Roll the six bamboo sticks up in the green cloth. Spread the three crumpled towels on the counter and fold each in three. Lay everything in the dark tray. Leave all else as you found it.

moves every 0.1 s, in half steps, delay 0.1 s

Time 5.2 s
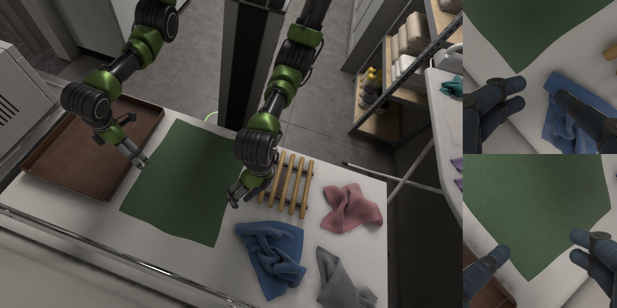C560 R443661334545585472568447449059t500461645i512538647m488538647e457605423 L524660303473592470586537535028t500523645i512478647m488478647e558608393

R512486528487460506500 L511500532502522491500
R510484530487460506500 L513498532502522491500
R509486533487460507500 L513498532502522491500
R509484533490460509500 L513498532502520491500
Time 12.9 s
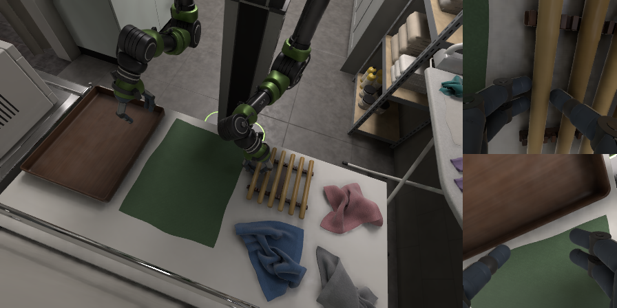C560 R437657375500600500563500577059t500461645i512538647m488538647e470638464 L543687340520598493592479468018t500519646i512484647m488484647e566637420

Lt500489496i500506498m500506498
L502500499t500487495i500508497m500508497
hold
Li500509497m500509497
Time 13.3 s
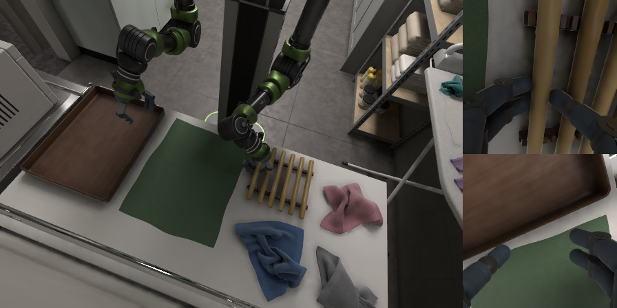C560 R437657375500600500563500577059t500461645i512538647m488538647e470638464 L543688340520598493592479468016t500517645i512484647m488484647e566637420

Lt500488496
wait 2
L501490502
L501478502
L499458502
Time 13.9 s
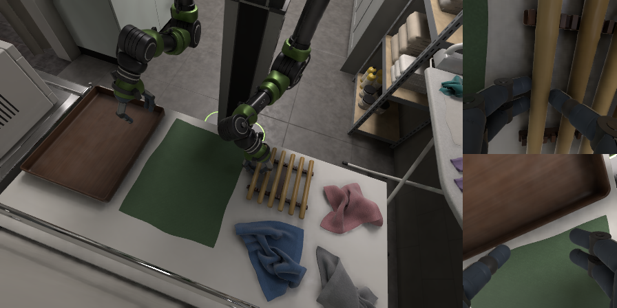C560 R437657375500600500563500577059t500461645i512538647m488538647e470638464 L543687340520598493592479468016t500517645i512484647m488484647e566637420

L497444503500502500500
L484440500500512500500
L467448500500524500500
L454462500500532500500
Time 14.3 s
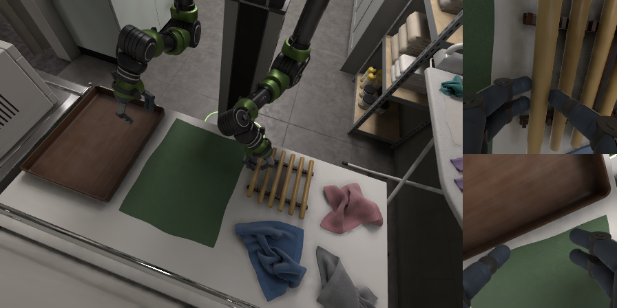C560 R437657375500600500563500577059t500461645i512538647m488538647e470638464 L541677340519598492590479462016t500516645i512484647m488484647e566637420

L450474499500536500500
L450482499500538500500
L450486497500538500500
L450490497500538500500
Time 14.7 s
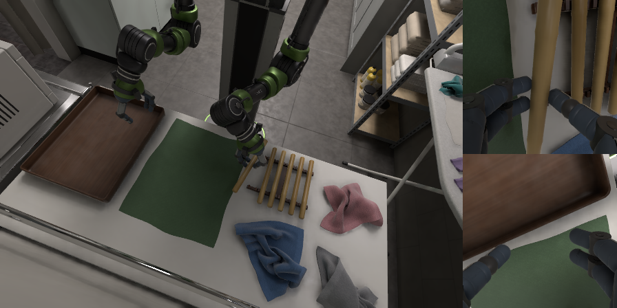C560 R437657375500600500563500577059t500461645i512538647m488538647e470638464 L533673339518598489581479445016t500516645i512484647m488484647e564637420

L450490497500538500500
L450492497500538500500
L450492497501538502500
L448494497499538502500
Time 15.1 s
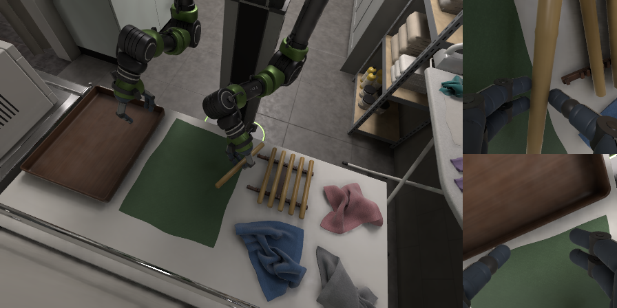C560 R437657375500600500563500577059t500461645i512538647m488538647e470638464 L524672338515598485566479428016t500516645i512484647m488484647e563636420

L447496495499538502500
L447498493500538500500
L448500491500536500500
L447502489500536500500
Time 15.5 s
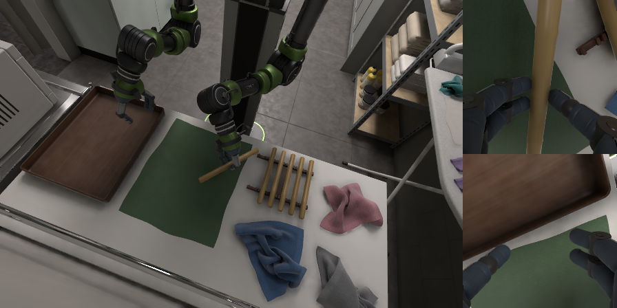C560 R437657375500600500563500577059t500461645i512538647m488538647e470638464 L514671337511598482548479415016t500516645i512484647m488484647e561636420

L447504487499538502500
L448504485499538502500
L450506484501538502500
L450506484500538500500
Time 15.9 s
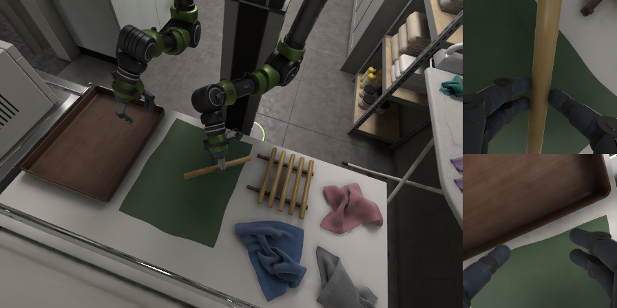C560 R437657375500600500563500577059t500461645i512538647m488538647e470638464 L503673334506598480525479405016t500516645i512484647m488484647e559636419

L450508484500538500500
L450510484498538501500
L450512484499538502500
L453514486501538502500
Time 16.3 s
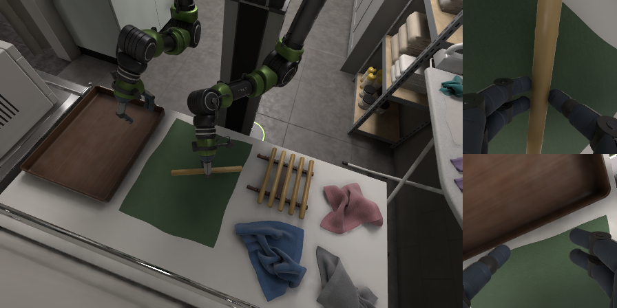C560 R437657375500600500563500577059t500461645i512538647m488538647e470638464 L495674331502598479505479402016t500516645i512484647m488484647e557635417

L453516486501538502500t500490496i500510496m500510496
L453520488500536500500
L454526491498536501500
L463538500498530501500
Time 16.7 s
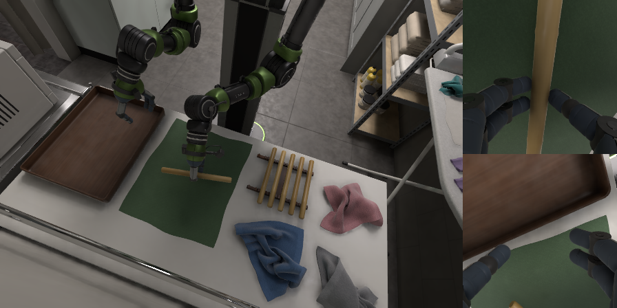C560 R437657375500600500563500577059t500461645i512538647m488538647e470638464 L485678328497598480480480404016t500517645i512484647m488484647e555634414

L470548506501524502500
L483544507501516502500
L491534504
L499518502
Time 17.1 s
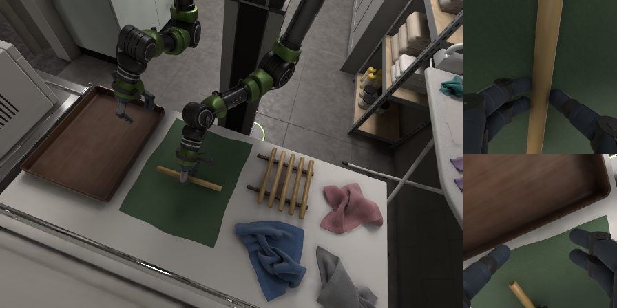C560 R437657375500600500563500577059t500461645i512538647m488538647e470638464 L481686329494598481469480407016t500517645i512484647m488484647e554634414

hold
L501500502
hold
L501498502500502500500
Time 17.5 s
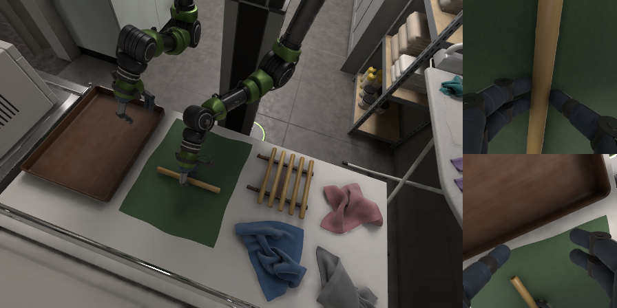C560 R437657375500600500563500577059t500461645i512538647m488538647e470638464 L481687329494598481469480407016t500517645i512484647m488484647e554634414

hold
L502498501
hold
hold
hold
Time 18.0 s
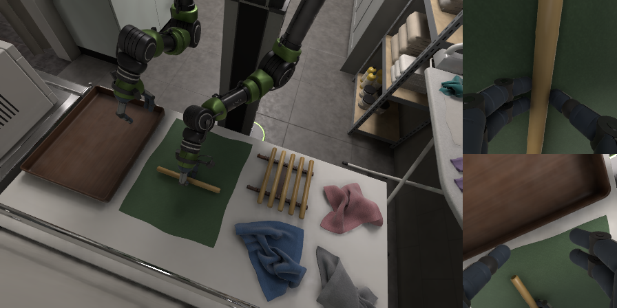C560 R437657375500600500563500577059t500461645i512538647m488538647e470638464 L481687329494598481468480408016t500517645i512484647m488484647e554634414

hold
L501500502
L501504502
L501506502
L502508499
L502508499499498502500
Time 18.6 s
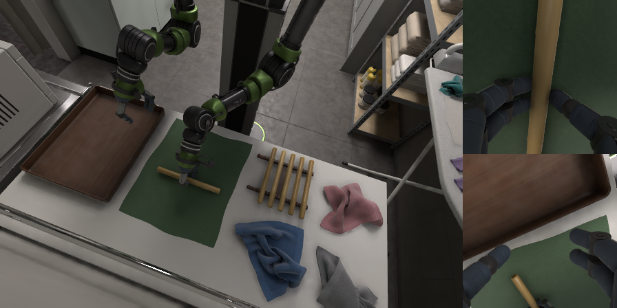C560 R437657375500600500563500577059t500461645i512538647m488538647e470638464 L481689329494598481468480408016t500517645i512484647m488484647e554634414

L502506499
hold
L501500502t500488495i500508497m500508497
hold
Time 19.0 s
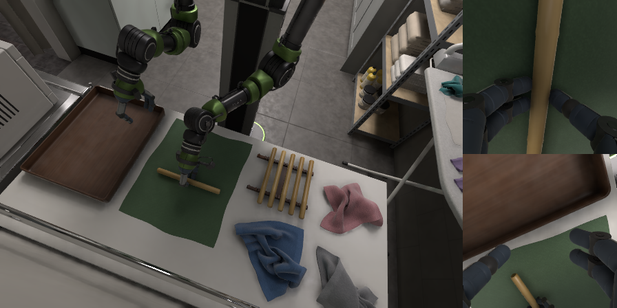C560 R437657375500600500563500577059t500461645i512538647m488538647e470638464 L481690329493598480469479407015t500517645i512484646m488484646e554634414

hold
Lt500489496i500507497m500508497
Lt500495499i500503499m500503499
Lt500502500i500499500m500499500
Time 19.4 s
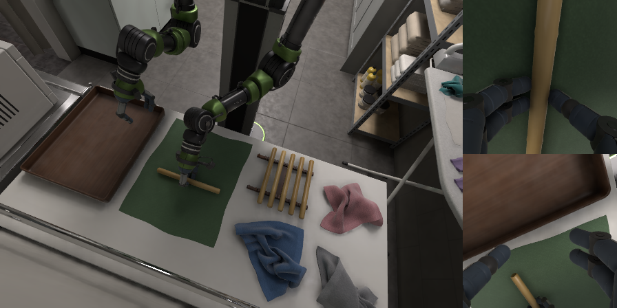C560 R437657375500600500563500577059t500461645i512538647m488538647e470638464 L480689329493598480469479407016t500517645i512483646m488483647e554634414

Lt500504500i500497500m500497500
Lt500504500i500497500m500497500
Li500496500m500496500
L502500501t500501500
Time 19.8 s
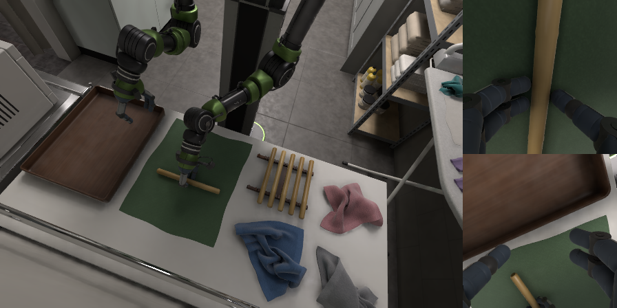C560 R437657375500600500563500577059t500461645i512538647m488538647e470638464 L480689329493598480469479407022t500521645i512482646m488482646e554634414

Li500497501
Li500497501m500497501
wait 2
L502490501i500496501m500497501
L504476501
L511454501500496500500i500498501
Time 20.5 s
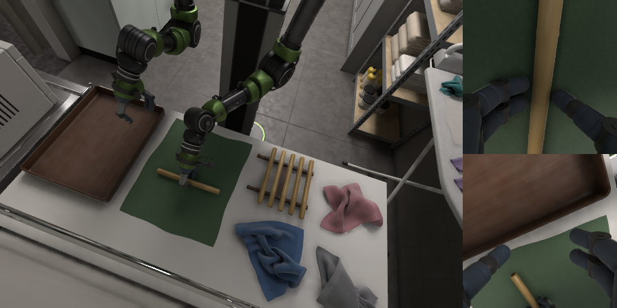C560 R437657375500600500563500577059t500461645i512538647m488538647e470638464 L481689329493598480469479407025t500521645i512479647m488479647e555634414

L521440501500490500500i500501500m500501500
L536444503500480500500i500502500
L549458506500468500500
L556472508500462500500
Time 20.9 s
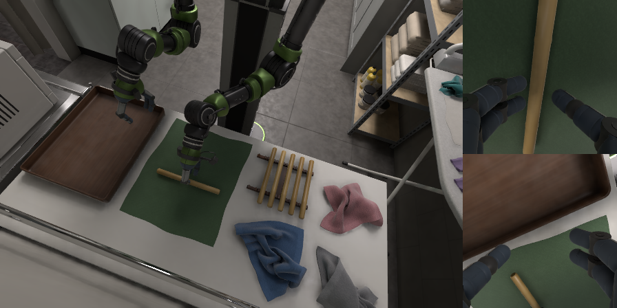C560 R437657375500600500563500577059t500461645i512538647m488538647e470638464 L486679329495598480479479405024t500521645i512479647m488479647e556634415

L558478509500458500500
L558484509499458498500
L558486509499458498500
L558488509499460498500
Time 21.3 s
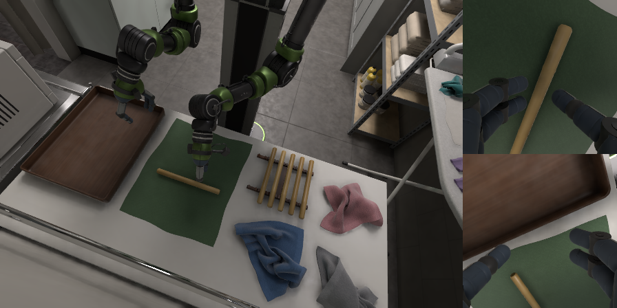C560 R437657375500600500563500577059t500461645i512538647m488538647e470638464 L495676330500598479500479402024t500521645i512480647m488480647e559635418

L558490509500460500500
L558492509502458499500
L560492509502458499500
L562494508501458498500
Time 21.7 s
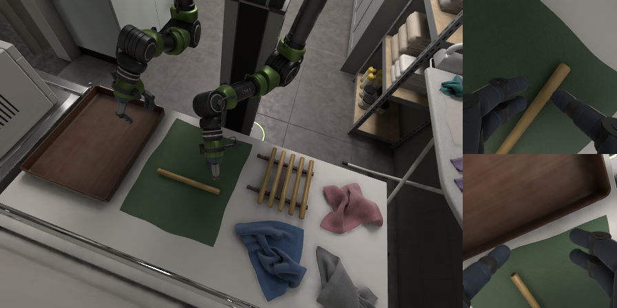C560 R437657375500600500563500577059t500461645i512538647m488538647e470638464 L505675332505598480525479405024t500521645i512480647m488480647e561636419

L567494509499460498500
L569498509499460498500
L571498510500458500500
L573500512500458500500
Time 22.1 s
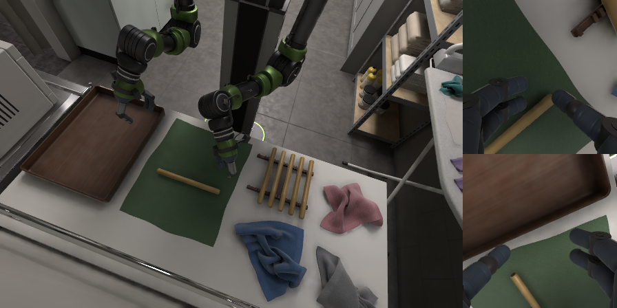C560 R437657375500600500563500577059t500461645i512538647m488538647e470638464 L517674333510598482547479414024t500521645i512480647m488480647e563636420

L575502511500458500500
L576506513499460498500
L577506511499460498500
L578508513500458500500
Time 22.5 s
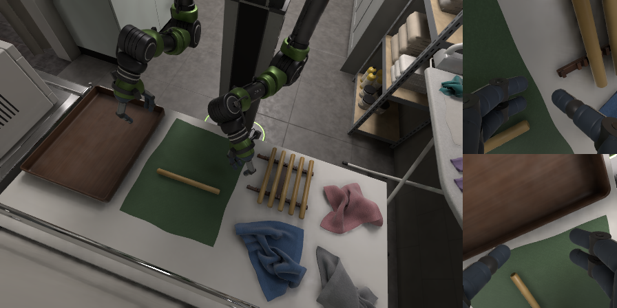C560 R437657375500600500563500577059t500461645i512538647m488538647e470638464 L530675335514598485567479429024t500521645i512480647m488480647e566637421

L577510511500458500500
L575512511500458500500
L570516508501460498500
L562522506502462499500
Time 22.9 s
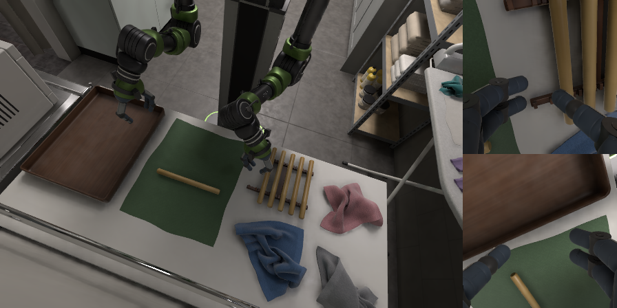C560 R437657375500600500563500577059t500461645i512538647m488538647e470638464 L545677337518598489585479451024t500521645i512480647m488480647e569637422

L550528503500466500500
L533538502500474500500
L519546501499482498500
L506540500
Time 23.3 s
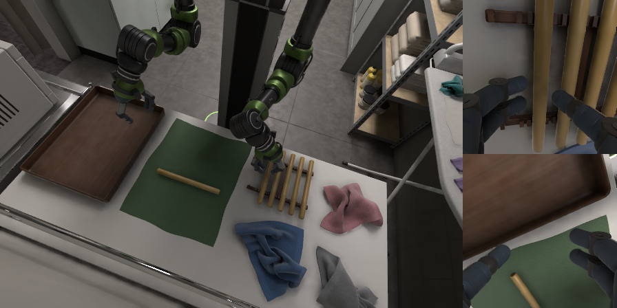C560 R437657375500600500563500577059t500461645i512538647m488538647e470638464 L552682337519598493592479466024t500521645i512480647m488480647e569637421

L502530499
hold
L501506502
hold
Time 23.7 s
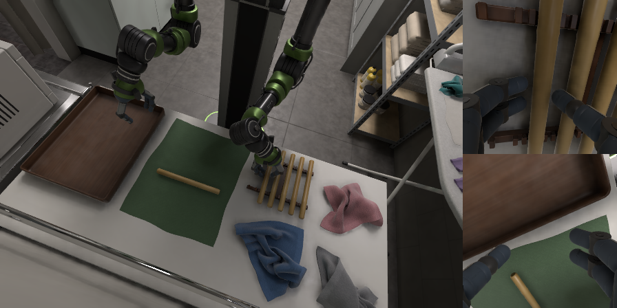C560 R437657375500600500563500577059t500461645i512538647m488538647e470638464 L552688337520598493592479468024t500521645i512480647m488480647e569637421

hold
Lt500495500i500506500m500506500
hold
Li500506500
Lt500499500i500501500m500501500
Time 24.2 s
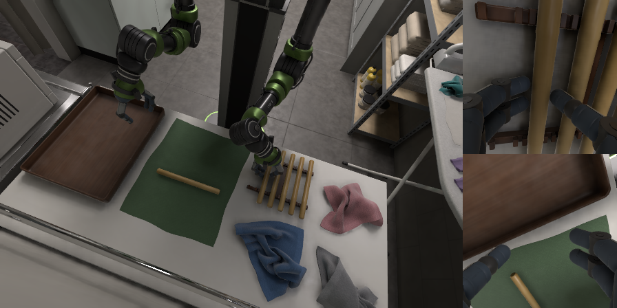C560 R437657375500600500563500577059t500461645i512538647m488538647e470638464 L552688337520598493592479468018t500518646i512483647m488483647e569637421

Lt500495498i500504498m500504498
Lt500491496i500507497m500507497
Lt500488495i500509496m500509496
Lt500489496m500508497
Lm500508497
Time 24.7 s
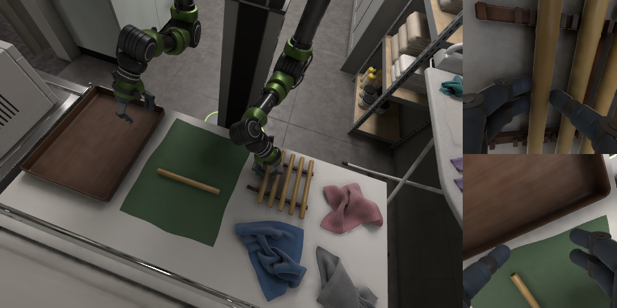C560 R437657375500600500563500577059t500461645i512538647m488538647e470638464 L552688337520598493592479468016t500517645i512484646m488484646e569637421

hold
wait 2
L501488502
L501474502
L496452501500502500500
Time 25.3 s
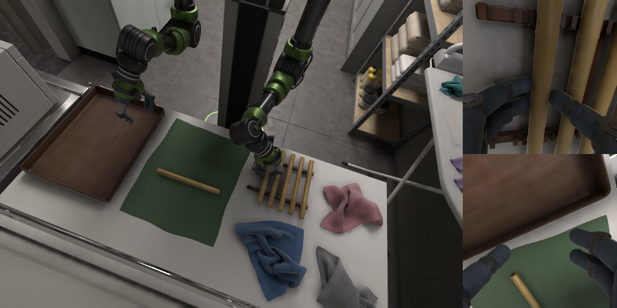C560 R437657375500600500563500577059t500461645i512538647m488538647e470638464 L552686337520598493592479468016t500517645i512484646m488484646e569637421

L488438503500506500500
L469442502500518500500
L452456505500530500500
L439472504500538500500
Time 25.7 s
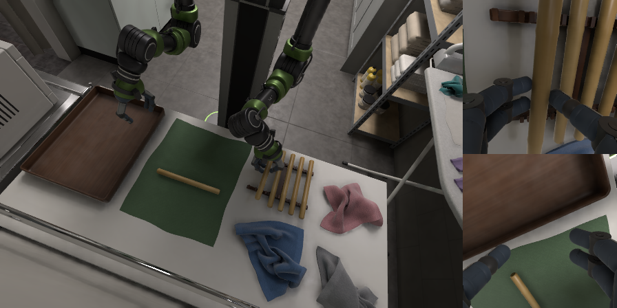C560 R437657375500600500563500577059t500461645i512538647m488538647e470638464 L546676337519598491588479457016t500517645i512484646m488484646e568637421

L435480503500540500500
L435486503501540502500
L435488503501540502500
L436490502501540502500
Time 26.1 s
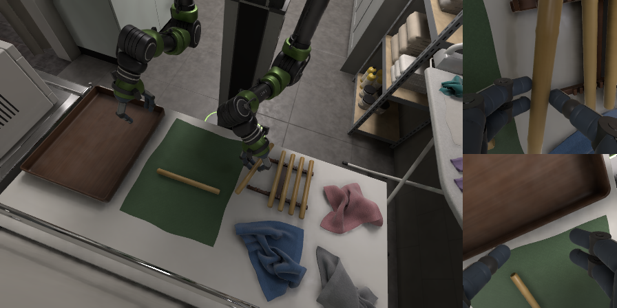C560 R437657375500600500563500577059t500461645i512538647m488538647e470638464 L534674337516598487575479437016t500517645i512484646m488484646e567637422

L436492502500540500500
L436492502498540501500
L436494502498540501500
L436496502499540502500
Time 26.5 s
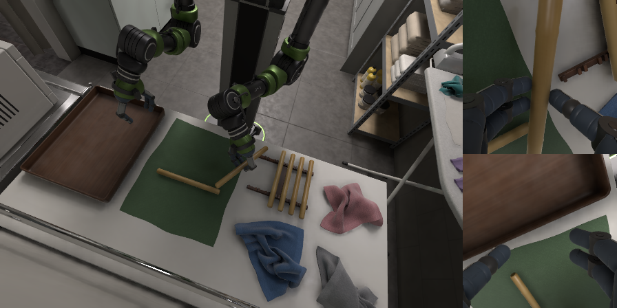C560 R437657375500600500563500577059t500461645i512538647m488538647e470638464 L523672337513598483557479421016t500517645i512484646m488484646e565637422

L436498502501540502500
L438498502501540502500
L438500502501542502500
L440502501500542500500
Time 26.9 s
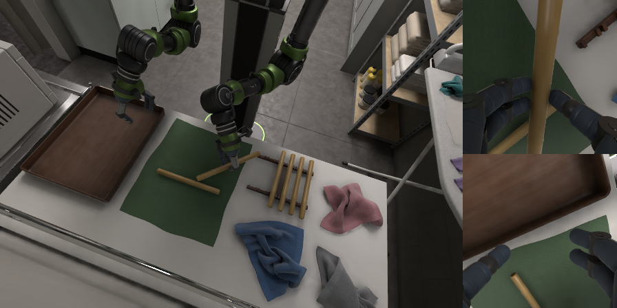C560 R437657375500600500563500577059t500461645i512538647m488538647e470638464 L513672337508598481538479410016t500517645i512484646m488484646e564637422

L440506501500540500500
L442508501498540501500
L444508500499540502500
L444510500501540502500
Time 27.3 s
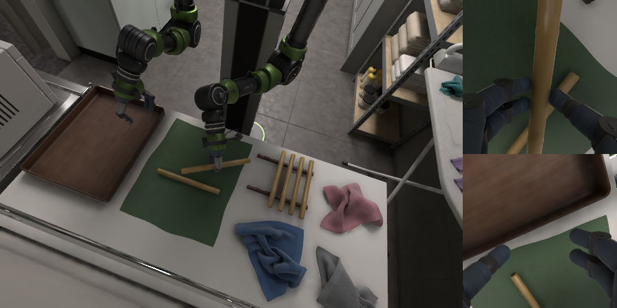C560 R437657375500600500563500577059t500461645i512538647m488538647e470638464 L502674337503598479515479403016t500517645i512484646m488484646e562636421

L446512500501540502500
L446516500500540500500
L449518501498540501500
L451520503498538501500
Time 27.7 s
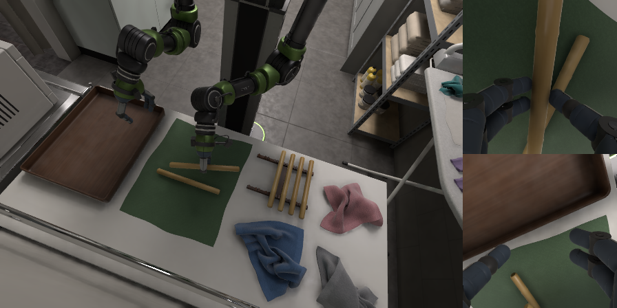C560 R437657375500600500563500577059t500461645i512538647m488538647e470638464 L492677337499598480491479403016t500517645i512484646m488484646e561636420

L453524502499536502500
L461532502501530502500
L470540504501526502500
L482544503
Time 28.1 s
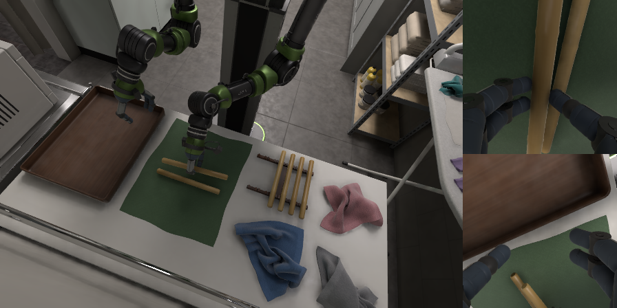C560 R437657375500600500563500577059t500461645i512538647m488538647e470638464 L484684337494598480470479407016t500517645i512484646m488484646e559636419

L491542504500508500500
L499532502500504500500
L501522502
hold
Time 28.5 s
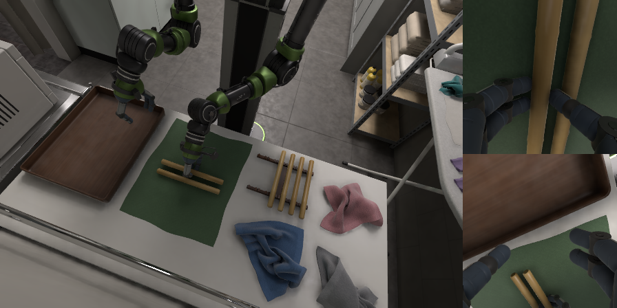C560 R437657375500600500563500577059t500461645i512538647m488538647e470638464 L483689337493598481468479408016t500517645i512484646m488484646e559636419

L502504501
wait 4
Lt500493497i500506498m500506498
Lt500499499i500501499m500501499
Lt500503500i500497500m500497500
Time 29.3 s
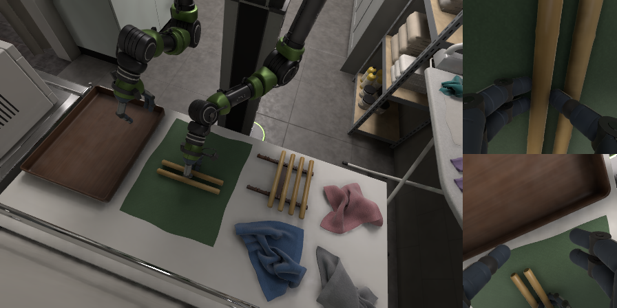C560 R437657375500600500563500577059t500461645i512538647m488538647e470638464 L483690337493598481468479408017t500518645i512484646m488484646e559636419

hold
Lt500502501i500497501m500497501
Li500497501m500497501
hold
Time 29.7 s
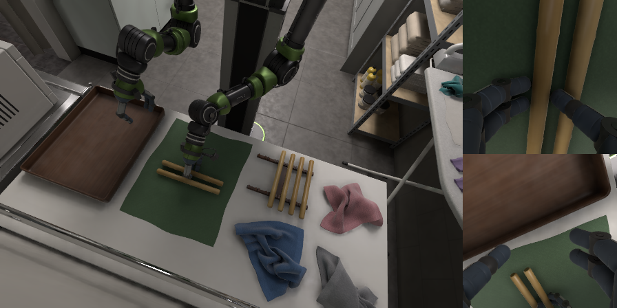C560 R437657375500600500563500577059t500461645i512538647m488538647e470638464 L483689337493598480468479408021t500520645i512482646m488482646e559636419

hold
L502490501t500501500i500496501m500496501
L502476501500498500500
L510454499500496500500m500498500
L520440499500490500500i500500499
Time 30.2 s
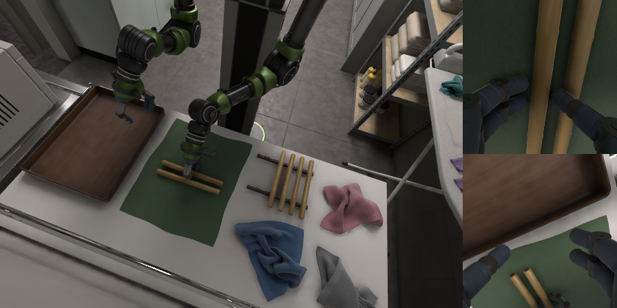C560 R437657375500600500563500577059t500461645i512538647m488538647e470638464 L484686337493598481469479407025t500521646i512479647m488479647e560636419

L539444498498478501500i500501499m500501499
L554458500500468500500
L562472500500462500500i500501500m500501500
L562480500500460500500
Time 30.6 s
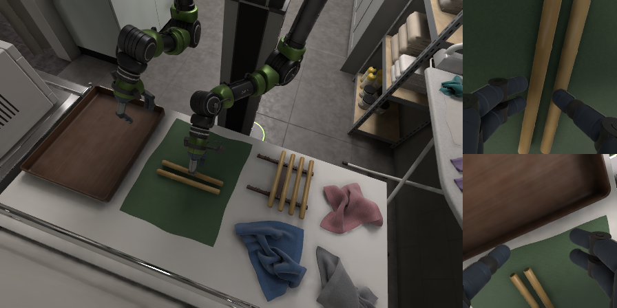C560 R437657375500600500563500577059t500461645i512538647m488538647e470638464 L490678337496598480482479404025t500521646i512479646m488480646e562636421

L562486500500458500500
L562486500500458500500
L564488500500458500500
L564490500499458498500
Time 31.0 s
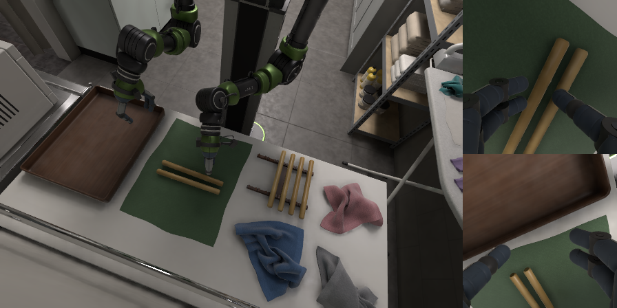C560 R437657375500600500563500577059t500461645i512538647m488538647e470638464 L503675336501598479510479403024t500521646i512480647m488480647e564637422

L566492499499458498500
L566492499499458498500
L568494499500458500500
L570496500500458500500
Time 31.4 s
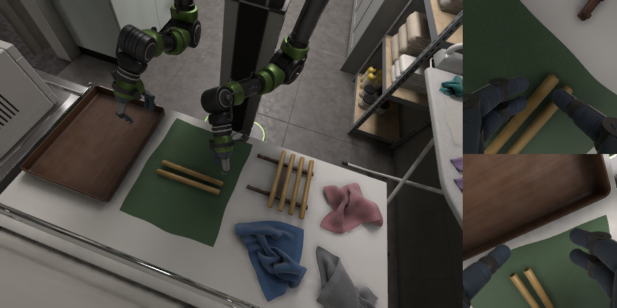C560 R437657375500600500563500577059t500461645i512538647m488538647e470638464 L513674336506598480531479407024t500521646i512480647m488480647e566637423

L572498500500460500500
L576498499500460500500
L579500500500460500500
L582502499499458498500
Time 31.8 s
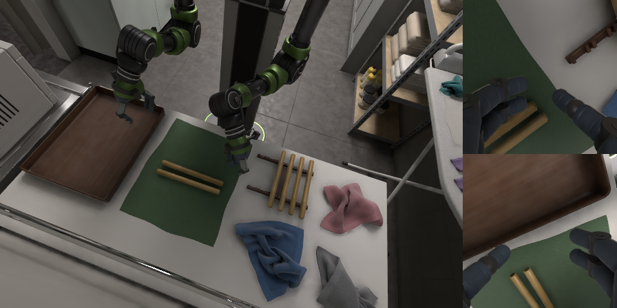C560 R437657375500600500563500577059t500461645i512538647m488538647e470638464 L526674336510598482553479418024t500521646i512480647m488480647e568637424

L585506500501458498500
L584506498502458499500
L584508498500458500500
L582510499499458498500
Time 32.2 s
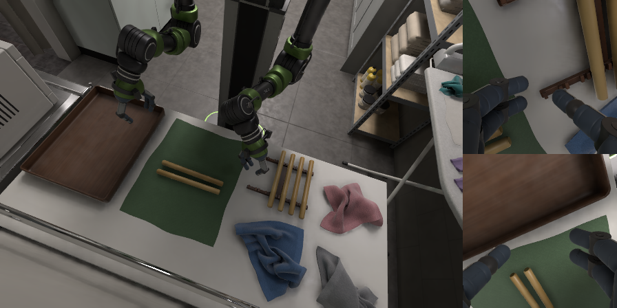C560 R437657375500600500563500577059t500461645i512538647m488538647e470638464 L543675335515598486574480436024t500521646i512480647m488480647e570638424

L581514499499460498500
L579516500500460500500
L570520498500462500500
L555526498500464500500
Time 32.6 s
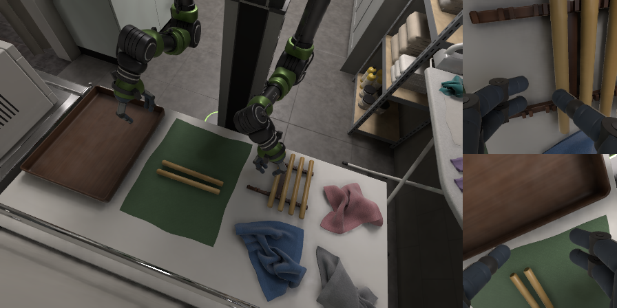C560 R437657375500600500563500577059t500461645i512538647m488538647e470638464 L557678335518598491588480457024t500521646i512480647m488480647e571638424

L536538497499474498500
L520546497499482498500
L508542498
L502530499
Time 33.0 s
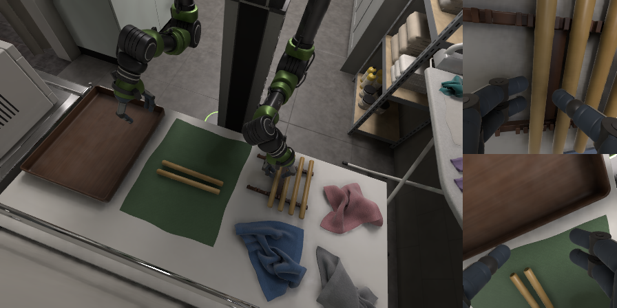C560 R437657375500600500563500577059t500461645i512538647m488538647e470638464 L561686334520598493593479468024t500521646i512480647m488480647e571637422

L501516502
hold
hold
hold
